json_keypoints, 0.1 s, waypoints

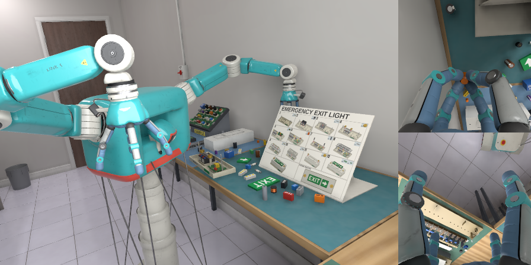R 383 -394 311, 0 1 -100, 64 77 1, 126, tips 0 -73 123, 72 0 123, 0 72 123, -72 0 123. L 479 542 195, -1 0 -100, 17 -99 0, 8, tips 0 12 122, 12 0 122, 0 -10 123, -10 0 123. Base. Camera 795 -767 486, -53 81 -25, 85 52 -11
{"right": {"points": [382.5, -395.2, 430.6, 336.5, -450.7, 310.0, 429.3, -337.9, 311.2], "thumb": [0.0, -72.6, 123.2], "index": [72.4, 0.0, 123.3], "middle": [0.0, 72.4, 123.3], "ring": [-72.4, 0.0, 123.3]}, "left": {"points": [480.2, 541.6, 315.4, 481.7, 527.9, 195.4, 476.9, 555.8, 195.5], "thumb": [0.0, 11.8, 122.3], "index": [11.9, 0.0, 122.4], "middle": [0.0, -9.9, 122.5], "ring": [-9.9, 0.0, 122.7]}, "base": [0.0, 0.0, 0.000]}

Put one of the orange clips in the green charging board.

{"right": {"points": [382.4, -395.4, 430.5, 336.9, -451.2, 309.9, 428.8, -337.7, 311.1]}, "left": {"points": [459.7, 517.3, 395.4, 459.3, 507.7, 275.4, 458.5, 527.6, 275.5], "thumb": [0.0, 2.7, 116.9], "index": [-2.8, 0.0, 114.4], "middle": [0.0, 4.6, 113.7], "ring": [6.1, 0.0, 113.5]}, "base": [0.4, 0.0, 0.001]}
